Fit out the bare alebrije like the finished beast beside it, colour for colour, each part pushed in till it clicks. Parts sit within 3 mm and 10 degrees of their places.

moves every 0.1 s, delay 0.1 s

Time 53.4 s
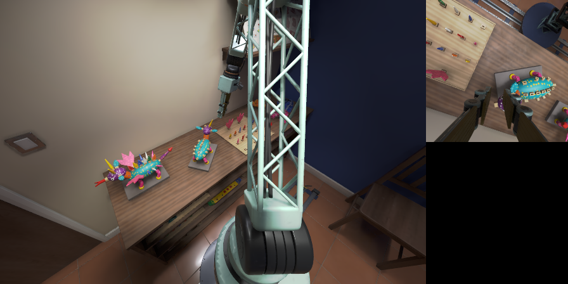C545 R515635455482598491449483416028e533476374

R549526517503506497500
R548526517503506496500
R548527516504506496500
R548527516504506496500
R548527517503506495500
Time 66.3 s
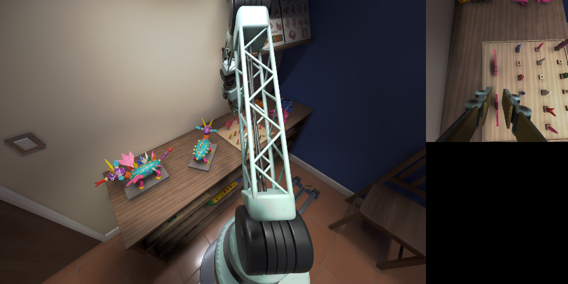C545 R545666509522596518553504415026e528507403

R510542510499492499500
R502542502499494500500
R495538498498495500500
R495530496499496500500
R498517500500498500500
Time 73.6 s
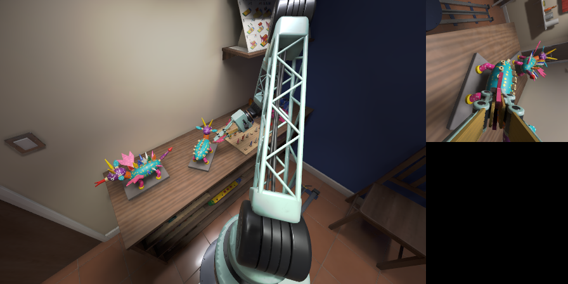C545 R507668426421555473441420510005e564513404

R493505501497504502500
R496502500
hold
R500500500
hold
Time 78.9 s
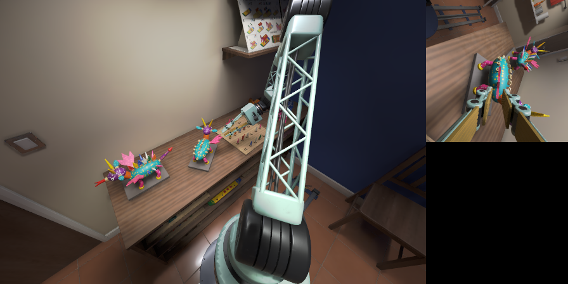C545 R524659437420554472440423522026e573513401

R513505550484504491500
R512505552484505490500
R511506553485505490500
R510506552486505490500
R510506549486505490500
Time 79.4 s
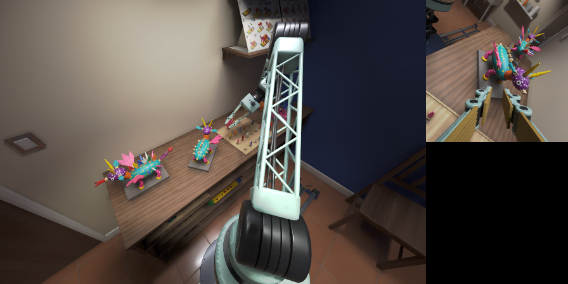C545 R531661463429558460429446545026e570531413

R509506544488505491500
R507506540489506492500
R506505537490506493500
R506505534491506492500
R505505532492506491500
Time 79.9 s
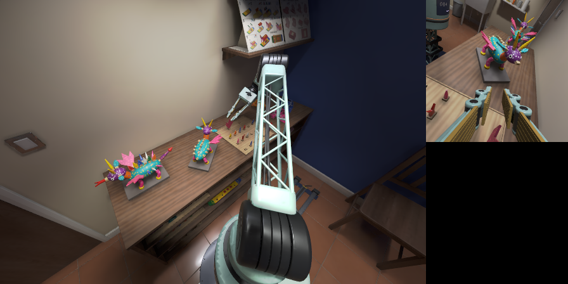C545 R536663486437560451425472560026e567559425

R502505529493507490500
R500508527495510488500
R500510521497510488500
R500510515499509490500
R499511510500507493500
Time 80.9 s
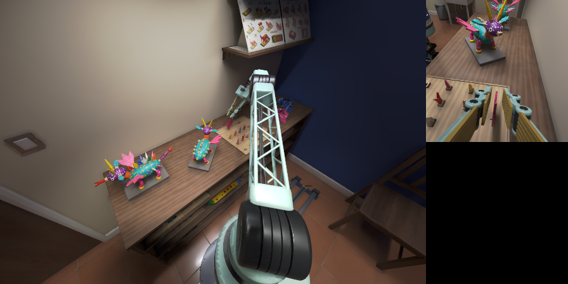C545 R538669503446570454435500576026e563580430

hold
hold
hold
R499500500
hold
hold
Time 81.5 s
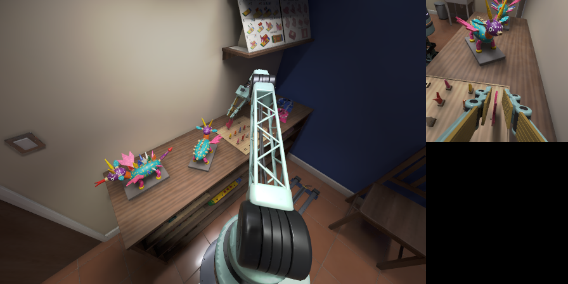C545 R538669503446571454435500576026e563579430

hold
R500505500
R500511500
R500523500
R500532500
R500541500
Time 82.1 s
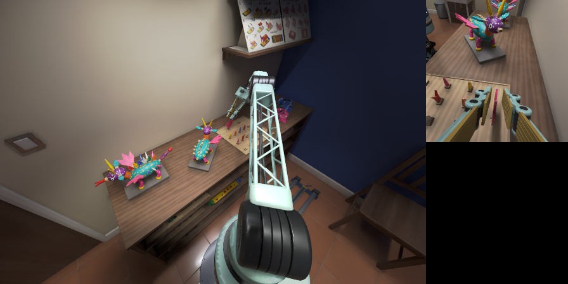C545 R538674503446571454435500576026e563582430

R500542500
R500538500
R500530500
R500519501
R500512501
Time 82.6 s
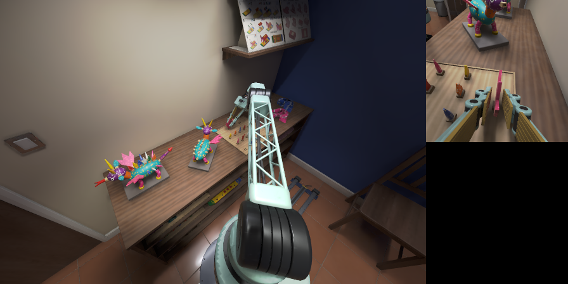C545 R538694503446570454435500576026e563599431

R500505501
hold
hold
R500500500500500500474
R500500500
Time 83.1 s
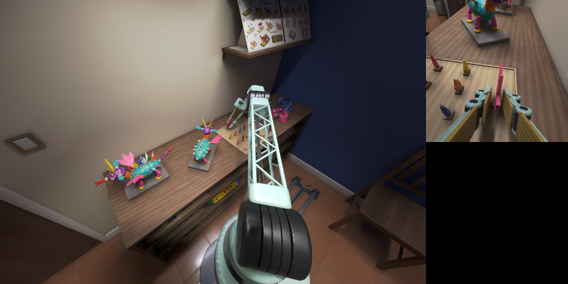C545 R538697503446570454435500576026e563601431

hold
hold
hold
hold
hold
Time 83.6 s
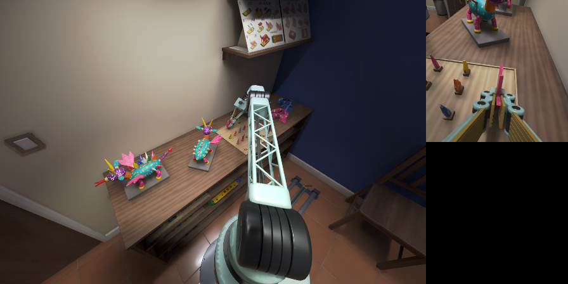C545 R538697503446570454435500576005e563601431

hold
R500496500
R500490500
R499485500500501500500
R498483501500503499500
R493484502500508499500
R488486502500513499500
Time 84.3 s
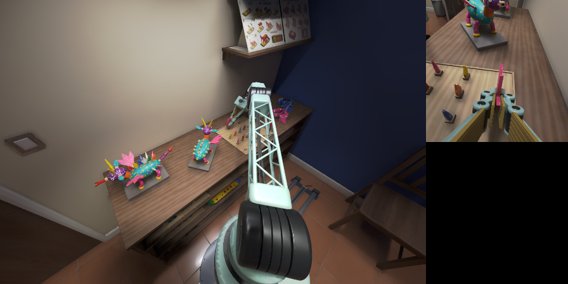C545 R538693503445570455436500577005e563595431

R483488502501517499500
R479489502502519499500
R477489500503520498500
R475489499503519497500
R475488497504519496500
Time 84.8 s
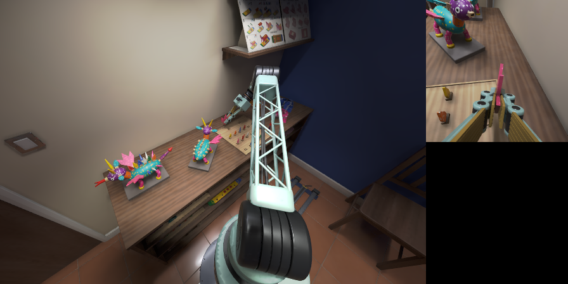C545 R528686504435571473462500593005e564566427

R474489496504518495500
R474487494504518494500
R472486494504518494500
R472485492504517493500
R473484491504516492500
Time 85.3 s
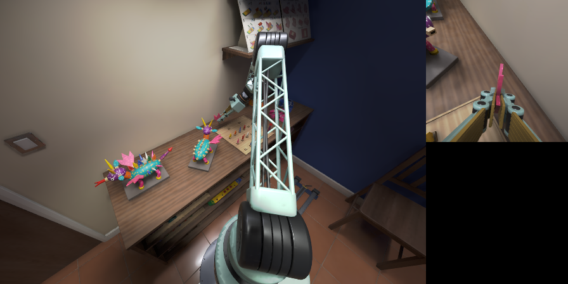C545 R514680502435576502496494600005e556533417

R472484490503516492500
R472483489503516491500
R472483489503516491500
R472482488502516490500
R472481486502516490500
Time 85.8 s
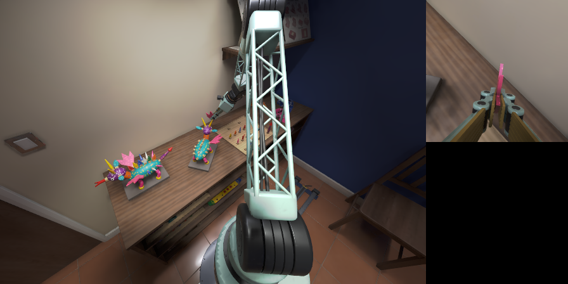C545 R499672497450583526525485596005e538508403

R471480485502516490500
R471481483502516489500
R472483482502515489500
R477489485502511491500
R484494489502508494500
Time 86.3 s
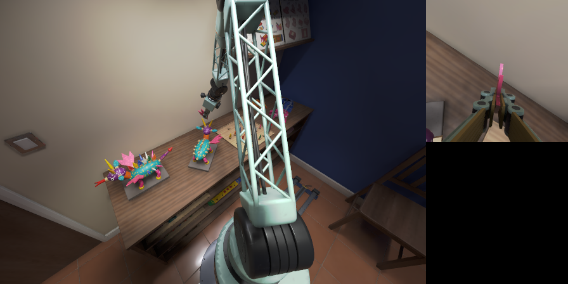C545 R484662488475588541549475584005e516490387

R488498493501506497500
R489499491501505497500
R489497492501505496500
R487499489503507495500
R483500485504510494500
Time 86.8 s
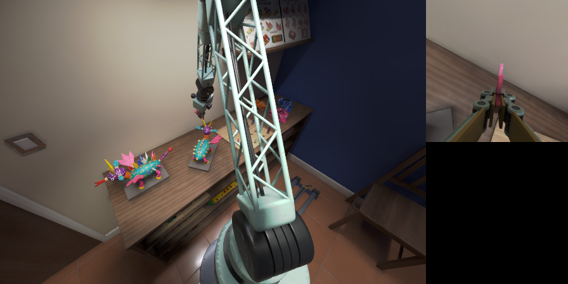C545 R477659484488588546556468576005e504486381

R477497487507511494500
R479509474507513492500
R476504477509514491500
R475506475510516491500
R478508473508516491500
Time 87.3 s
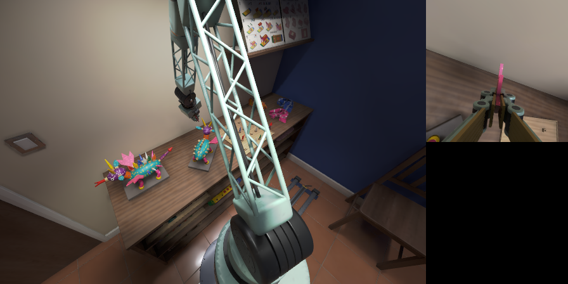C545 R467659474508582556566453559005e485487375

R480508473508516491500
R483507474507516491500
R485507473506517491500
R489508472505518491500
R495508472505518491500
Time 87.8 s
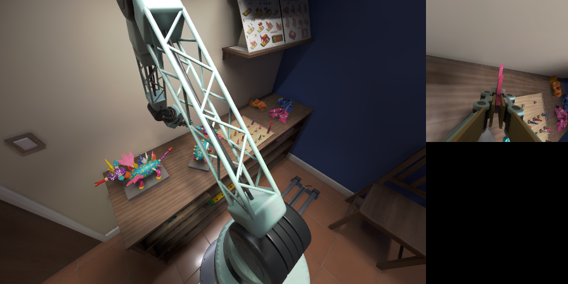C545 R457662460536571561571437531005e458496368

R501509471504518491500
R506507471504518492500
R510507472503518492500
R514508474502518491500
R515508476502518491500
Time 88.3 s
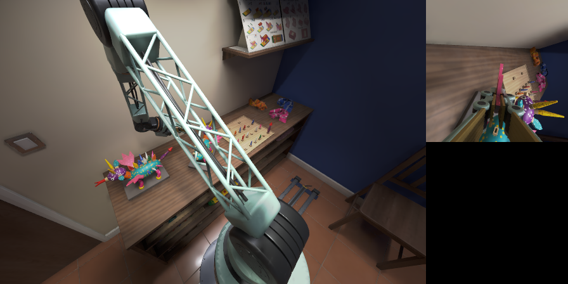C545 R458665445562559551567426504005e441509366

R514508480502516493500
R512507485502513494500
R510506490501508496500
R507505494500505498500
R504503497500502499500
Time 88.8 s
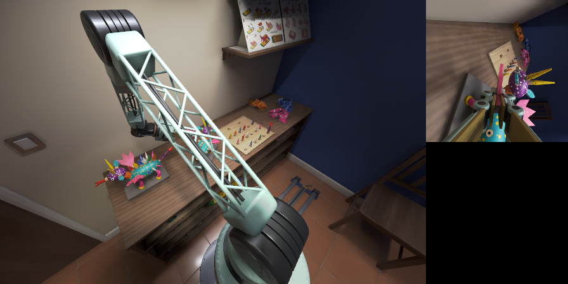C545 R464669436579550536557419486005e434520370

hold
hold
hold
R501501499
R502501498
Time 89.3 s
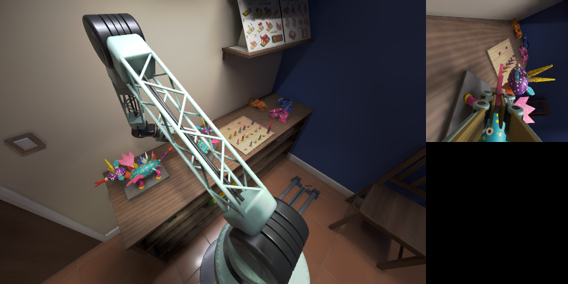C545 R465670435580549534556419485005e433521371

R502502498
R502502499
R502502499
R503502499
R502501499
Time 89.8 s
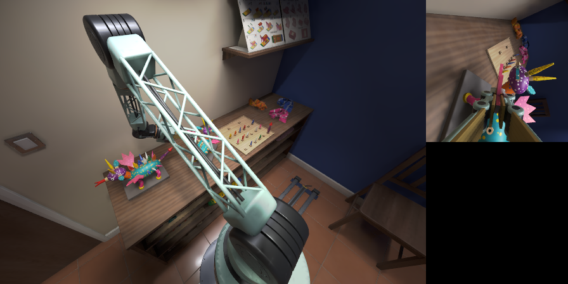C545 R466670435580549534556419485005e433522371

hold
hold
R501501499
R503503499
R504503498
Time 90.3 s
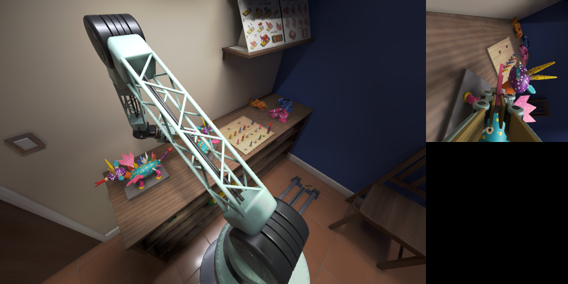C545 R467671434580549534556419485005e434522371

R503503498
hold
hold
R502502499
hold
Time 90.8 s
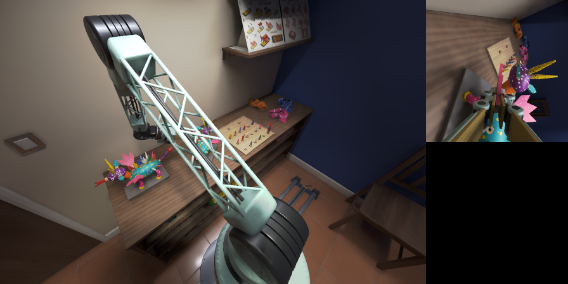C545 R468671434580549535556419485005e433522371

R502502499
hold
hold
R500500500
R498499501
hold
R498499502
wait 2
R500500500
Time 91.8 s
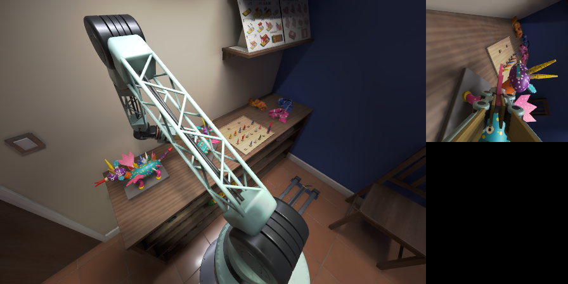C545 R468671434580549534556419485005e433522371

hold
hold
hold
R500500500500500500510
hold
hold
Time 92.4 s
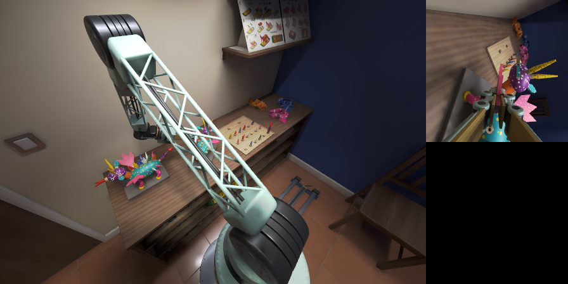C545 R468671434580549534556419484008e434522371

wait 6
R501500500
hold
hold
hold
R493496501
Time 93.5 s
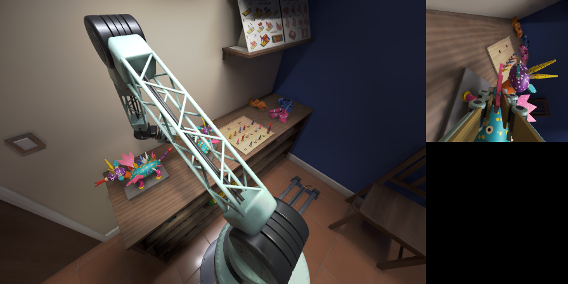C545 R468671434580549534556419485016e434522371

R486491502
R476484502
R471479501
R468477501
R471479502
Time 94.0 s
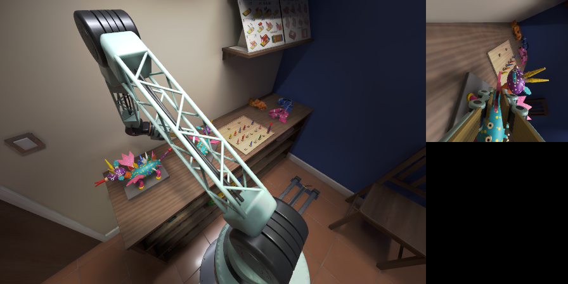C545 R457664434580549534556419485016e432519367

R479483505501500502500
R488484508501501505510
R499479516502502510500
R506475525502503515500
R517474532502504517500
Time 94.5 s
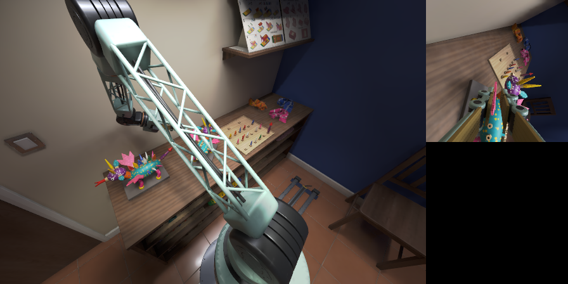C545 R450653439576556533564425482020e435512363

R525475537503504518500
R531480539503504517500
R534484538503504516500
R535492538503505514500
R537498536502505512500
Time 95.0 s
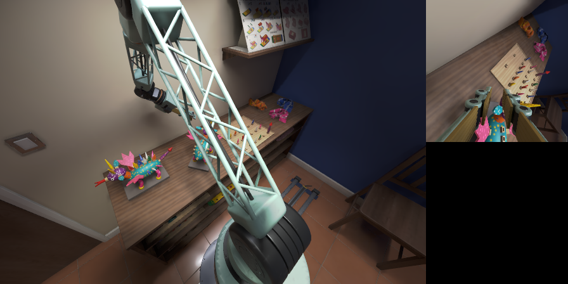C545 R464643459559575530581448472026e460494368

R541504532501506511500
R545509527501507510500
R548513522501508508500
R548516519500507508500
R548517517500507508500
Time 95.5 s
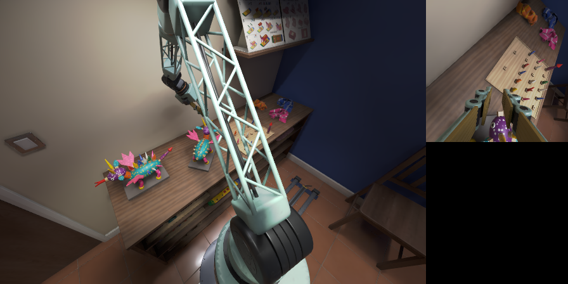C545 R487647474548584523584463461026e481492378

R549517516501507507500
R548518515501507507500
R548519515501507507500
R549518514501507507500
R548519514502507507500
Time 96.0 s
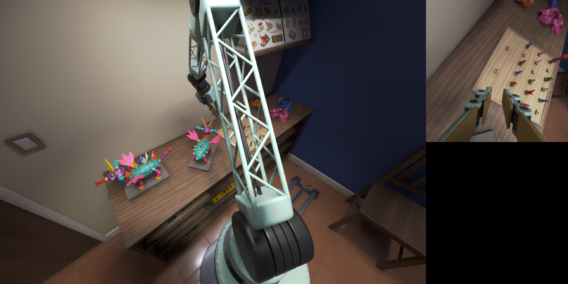C545 R513656482539590517582474449026e499494388

R548519514502507507500
R548518514502507506500
R548519514502507506500
R548520513503507506500
R548520513503507506500
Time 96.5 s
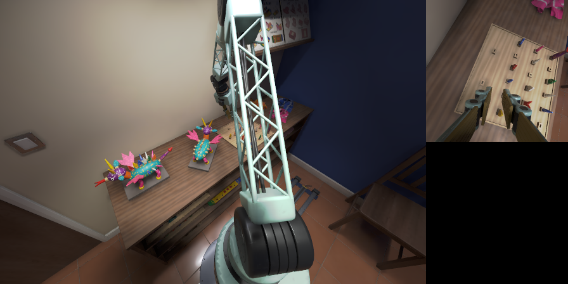C545 R539667490530594514577485438026e519500397

R547521513503507505500
R546523513504507505500
R544523512504507505500
R537522510504507504500
R528521509503506504500
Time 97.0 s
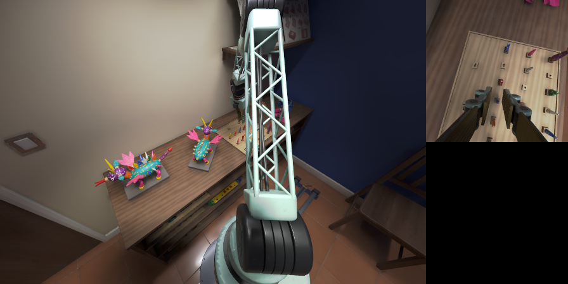C545 R563678497522596515569496427026e539509404

R516517505503504502500
R508511503
R501506501
hold
hold
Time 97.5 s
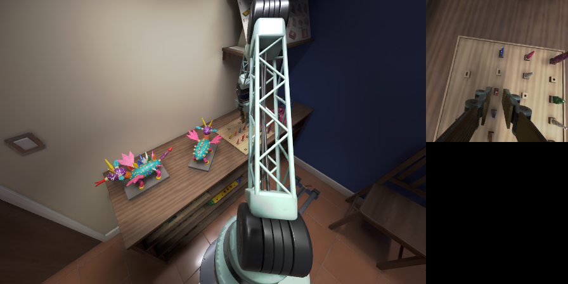C545 R569685499520597517565500424026e546514407

R499500500500500500500
R500500500
hold
R500501500
R501506501
R503513502
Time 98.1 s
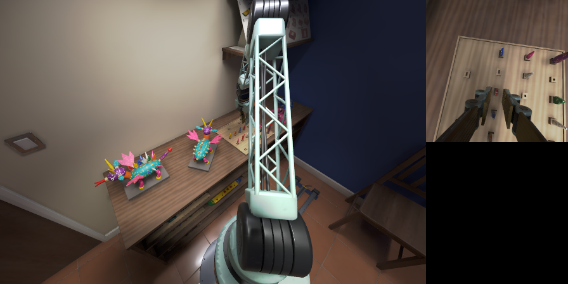C545 R569685499520597517565500424026e546514408

R505522504
R505526505
R504522504
R503514502
R502505501
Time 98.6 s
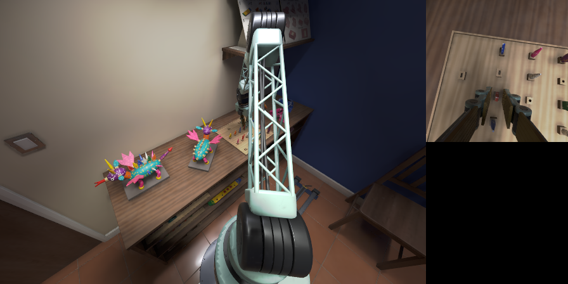C545 R571696500520597516565499424026e547523412

hold
R500501500
R500500500500500500474
hold
hold
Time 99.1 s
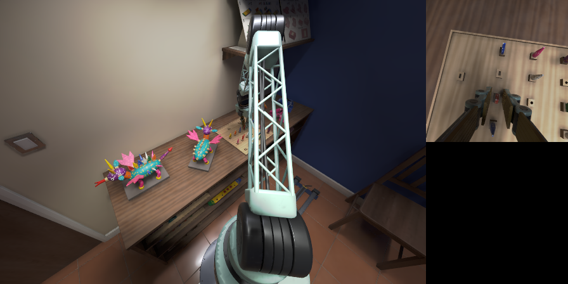C545 R572697501520597516565500424023e548524413

hold
hold
hold
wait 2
R500495500
R500490500
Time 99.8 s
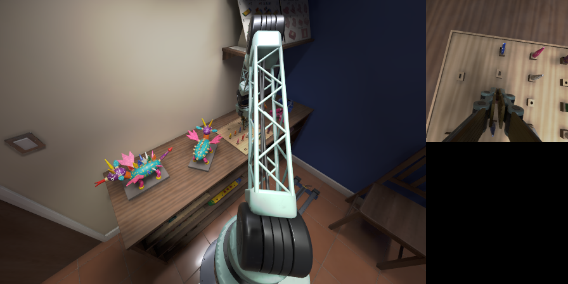C545 R572697501520597516565500424005e548524413

R499485500500498500500
R497483501500496499500
R493483502501492498500
R488484503501487496500
R484486503501484496500
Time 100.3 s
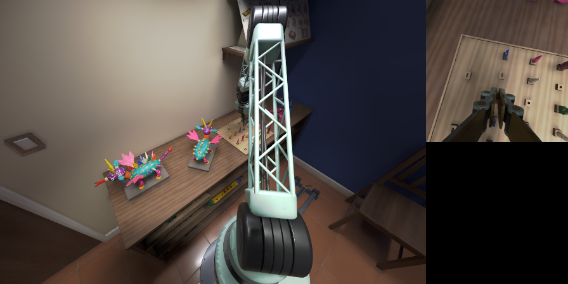C545 R570689501520596519571499430005e547518410

R480485505501482496500
R477485505501482496500
R475487505501482496500
R473488504502482497500
R472487504502481498500
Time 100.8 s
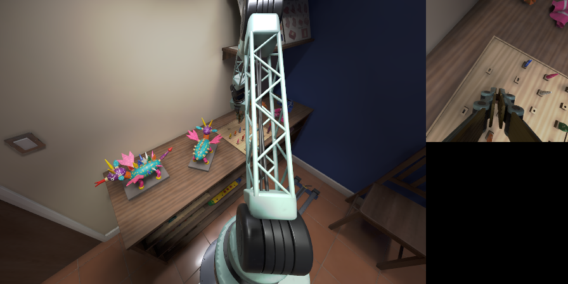C545 R558682504520594528590494457005e539511406

R472488504502481498500
R471489504502482498500
R470488503502482498500
R469489501502482498500
R469490500503481499500
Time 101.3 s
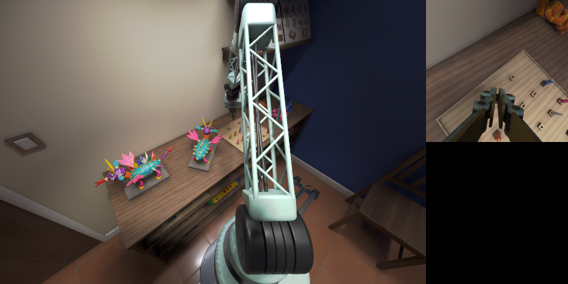C545 R543675506514592537599489489005e533505402

R468489499503481499500
R468488497503482499500
R467489496504482499500
R466491494504482499500
R466490492505481500500
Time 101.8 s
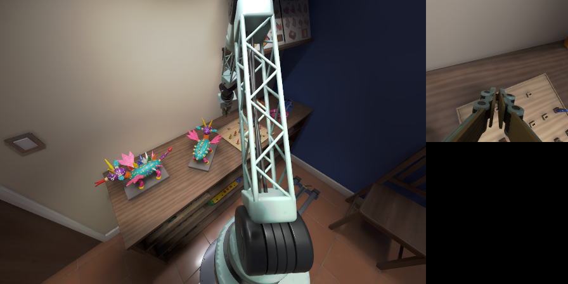C545 R526669505503589546596485522005e527499397

R465491489505481500500
R465490488505482500500
R464491486506482499500
R464492483505482499500
R465488487507482500500
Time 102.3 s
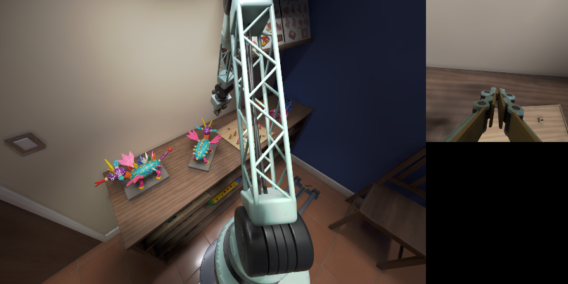C545 R508662501489584554583478551005e523493391

R464490481506482500500
R464487481506482500500
R465487480505481500500
R466487480505481500500
R468487479505481500500
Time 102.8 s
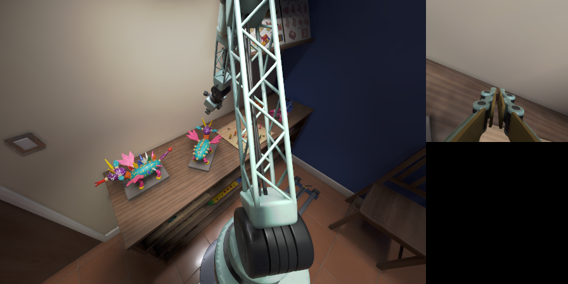C545 R489655492474578556563469572005e519487385

R469487479504481500500
R471487478503480501500
R473486478502480500500
R476487477501480500500
R478489477500480500500
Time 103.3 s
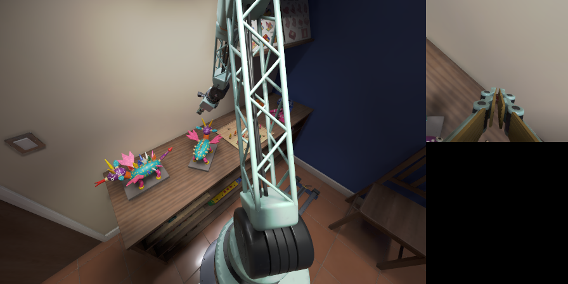C545 R474647480457575551535462586005e518482380

R481489477500480500500
R484491476499480499500
R486492474499480498500
R489494473498481498500
R492496473497481498500
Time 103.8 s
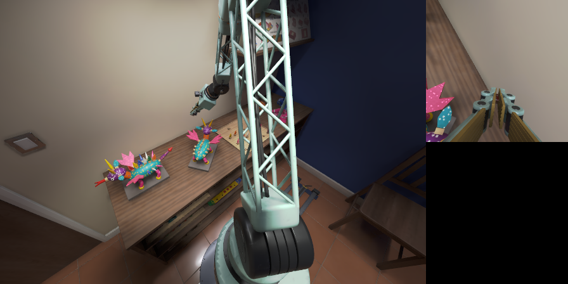C545 R464642467445576534502460592005e519479376

R495497473496481497500
R498499473496481496500
R502500474496481496500
R506502476496481496500
R509505477495481495500
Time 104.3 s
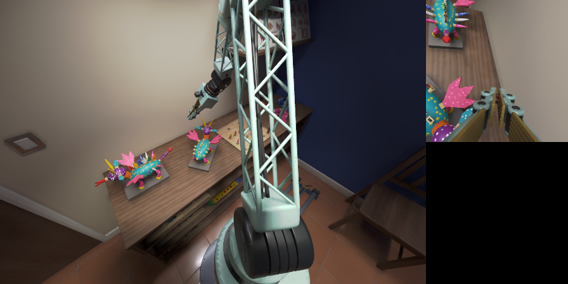C545 R463641453442581512469465588005e520477374

R511506478495481494500
R513507481495482494500
R516509483495482494500
R518511485495482494500
R519513487495482494500
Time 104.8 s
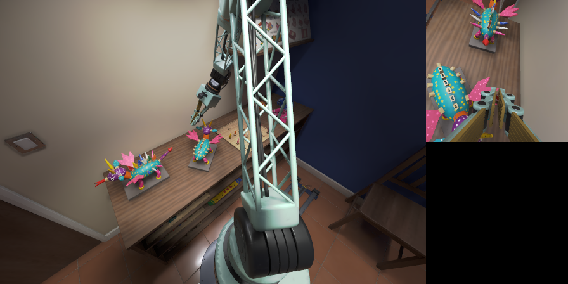C545 R469644442450586487438475575005e520480377

R520514488495482493500
R520515490495482493500
R520516491495482493500
R519516492495482493500
R517517493495483493500
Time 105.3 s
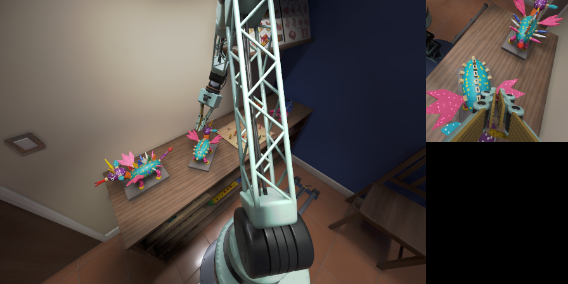C545 R479651436466588466416488552005e518488385

R515516495495483493500
R513515496496485494500
R509513498497488495500
R505511498498492497500
R502509499499496498500
